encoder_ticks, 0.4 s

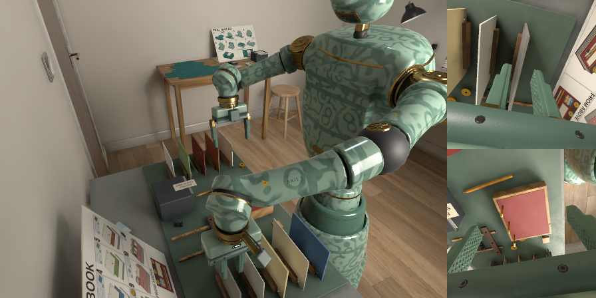R joints 68 33 -55 113 123 -132 28, 445 -116 207, 1 18 -98, -100 1 0, 110. L joints 98 26 -106 43 131 -93 -47, 646 299 156, 0 -1 -100, 100 -1 0, 26. Torso joints 308. Base. Camera 799 627 699, -33 -77 -54, -91 41 -2
2817,2419,1425,3329,3449,547,2367,110,3161,2340,837,2534,3537,985,1514,26,308,0,0,2048

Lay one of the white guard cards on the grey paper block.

2817,2419,1425,3330,3450,547,2368,110,3120,2326,842,2509,3506,1023,1492,26,308,0,0,2048
